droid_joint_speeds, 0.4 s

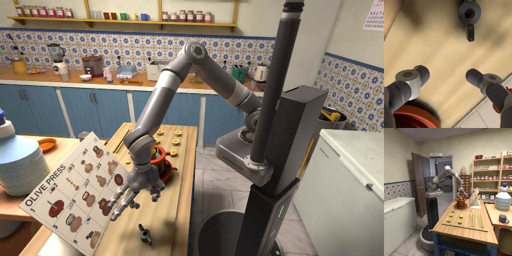R joints -40 48 53 106 -66 61 20, 159 531 122, 1 2 -100, 17 99 2, 48, tips 0 -37 176, 30 125 157, 0 34 178, -30 125 157. Torso joints 809. Base. Camera -355 738 758, 66 -56 -49, -63 -77 3

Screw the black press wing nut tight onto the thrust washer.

[-0.41, 0.28, -0.09, -0.28, -0.15, 0.03, -0.03, 0.68, 0.000, 0.000, 0.000, 0.000, 0.000, 0.000, 0.000, 0.000, 0.000, 0.000, 0.000, 0.000, 0.000, 0.000, 0.000, 0.000]
